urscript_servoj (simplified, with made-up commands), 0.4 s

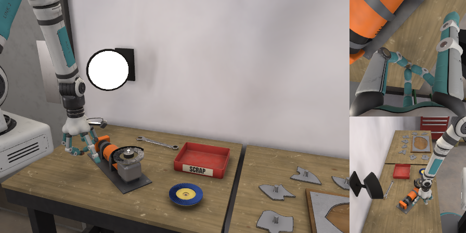R joints -16 32 134 -3 15 -133, 404 95 964, 0 -1 -100, -88 48 0, 15, tips 0 -15 132, 102 -33 139, 9 13 132, -9 14 132, -101 -33 138. Torso joints 852. Base. Camera -221 -683 1480, 80 47 -37, 51 -86 0
servoj([-0.2756, 0.5576, 2.3331, -0.0470, 0.2569, -2.3193])
rq_move(230)
set_thumb([0.000, -0.015, 0.132])
set_index([0.102, -0.033, 0.139])
set_middle([0.009, 0.013, 0.132])
set_ring([-0.009, 0.014, 0.132])
set_little([-0.101, -0.033, 0.138])
set_torso([0.852])
set_base([0.000, 0.000, 0.0000])

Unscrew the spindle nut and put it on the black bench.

servoj([-0.3379, 0.8167, 2.2443, -0.0452, 0.0843, -2.2567])
rq_move(234)
set_thumb([0.000, -0.014, 0.132])
set_index([0.107, -0.035, 0.134])
set_middle([0.009, 0.012, 0.132])
set_ring([-0.009, 0.012, 0.131])
set_little([-0.103, -0.034, 0.137])
set_base([0.000, 0.000, 0.0001])
